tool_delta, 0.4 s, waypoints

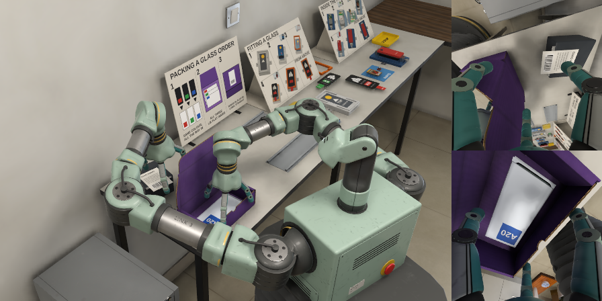R 1 1072 1151, 0 100 0, 79 0 -62, 142, tips 0 -83 146, 71 41 147, -71 41 147. L -187 954 1174, 9 98 18, -92 1 39, 124, tips 0 70 146, 60 -35 147, -61 -35 147. Base. Camera 1134, 0 60 80, 100 0 0

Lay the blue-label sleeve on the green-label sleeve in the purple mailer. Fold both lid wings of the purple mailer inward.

R489579468500500499500i500499500m499500500 L500500500500500500499t500500500i500500500m500500500 B500500500
